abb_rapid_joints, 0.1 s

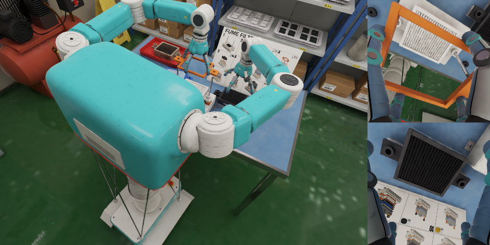R joints 82 37 -74 70 88 -86 -29, 557 -167 141, 1 1 -100, 21 98 1, 126, tips 0 -85 116, 84 0 116, 0 84 116, -84 0 116. L joints 95 26 -67 91 -84 97 75, 416 7 254, 0 0 -100, 99 -16 0, 110, tips 0 62 125, 73 0 123, 0 -61 124, -72 0 123. Torso joints 459. Base. Camera -269 -366 836, 53 31 -79, 58 -81 6
T_ROB_R: MoveAbsJ [81.6,37.3,-73.7,70.5,88.4,-85.7,-28.7], vmax, fine, tool0;
T_ROB_R: g_MoveTo 126.1;
T_ROB_R: Set_thumb [0.0,-84.6,115.7];
T_ROB_R: Set_index [84.1,0.0,116.1];
T_ROB_R: Set_middle [0.0,84.4,115.7];
T_ROB_R: Set_ring [-84.3,0.0,116.0];
T_ROB_L: MoveAbsJ [94.6,26.4,-66.8,90.7,-83.8,96.6,74.7], vmax, fine, tool0;
T_ROB_L: g_MoveTo 110.0;
T_ROB_L: Set_thumb [0.0,62.4,125.1];
T_ROB_L: Set_index [72.9,0.0,122.5];
T_ROB_L: Set_middle [0.0,-61.0,123.8];
T_ROB_L: Set_ring [-72.5,0.0,122.8];
Set_torso [458.7];
Set_base [0.0,0.0,0.0];

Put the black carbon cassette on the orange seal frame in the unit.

T_ROB_R: MoveAbsJ [80.5,36.8,-74.0,70.3,87.5,-84.6,-28.7], vmax, fine, tool0;
T_ROB_R: Set_thumb [0.0,-84.5,116.2];
T_ROB_R: Set_index [84.4,0.0,115.9];
T_ROB_R: Set_middle [0.0,84.8,116.0];
T_ROB_R: Set_ring [-84.6,0.0,115.8];
T_ROB_L: MoveAbsJ [93.2,26.1,-67.8,91.3,-85.1,95.3,75.0], vmax, fine, tool0;
T_ROB_L: g_MoveTo 95.1;
T_ROB_L: Set_thumb [0.0,48.3,127.0];
T_ROB_L: Set_index [43.0,2.0,128.5];
T_ROB_L: Set_middle [1.0,-31.1,123.8];
T_ROB_L: Set_ring [-43.5,2.0,128.8];
Set_base [0.2,0.0,0.0];
